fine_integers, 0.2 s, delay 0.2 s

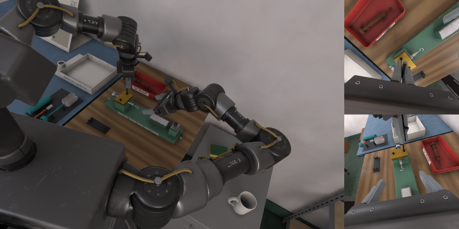R 506 -149 127, 21 74 -64, 96 -28 0, 93. L 572 -22 140, 0 -1 -100, -92 -38 1, 5. Base. Camera -79 -260 790, 64 2 -76, 21 -96 16
50574,-14923,12698,-19680,-14810,-9149,9287,57242,-2155,13959,26074,-17381,45,457,0,0,0

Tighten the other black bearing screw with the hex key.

50601,-14901,12665,-19682,-14809,-9142,9287,56647,-2104,13934,14416,-27888,61,17,4,0,-4
